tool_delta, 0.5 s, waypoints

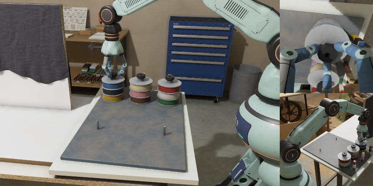R -112 368 1042, 0 100 0, 53 0 85, 33, tips 0 -23 147, 24 11 146, -19 14 146. Base. Camera 554, 1 41 91, 100 -2 0

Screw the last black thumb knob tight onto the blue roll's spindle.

R500500500500500500514t500492500i504504500m493502501
